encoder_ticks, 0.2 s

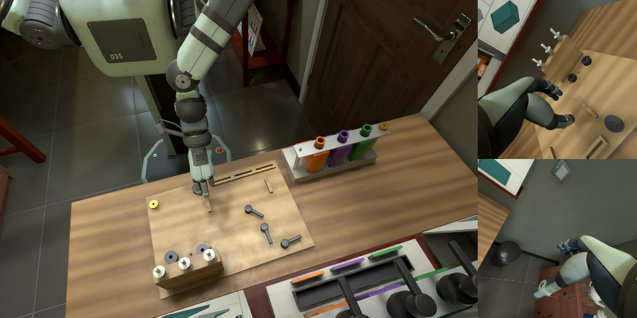R joints 170 36 40 88 78 -27 -37, 476 -330 1238, 1 1 -100, 96 -29 0, 81, tips 13 -10 103, 18 89 104, 3 90 105, -11 90 102. L joints 137 26 34 125 44 18 1, 484 187 920, -1 1 -100, -99 -11 1, 41, tips 13 -12 104, 20 -66 105, 6 -66 106, -9 -34 55. Torso joints 698. Base. Camera 812 277 1536, -54 1 -84, 7 100 -3
3977,2462,2506,3054,2934,1745,1625,81,13,-10,103,18,89,104,3,90,105,-11,90,102,3606,2346,2432,3473,2554,2257,2065,41,13,-12,104,20,-66,105,6,-66,106,-9,-34,55,698,0,0,2048

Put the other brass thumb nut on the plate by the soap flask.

3978,2460,2506,3050,2935,1742,1622,81,13,-10,103,18,89,104,3,90,105,-11,90,102,3537,2197,2501,3436,2635,2256,2274,42,13,-12,104,20,-66,105,6,-66,106,-8,-34,55,696,0,0,2048
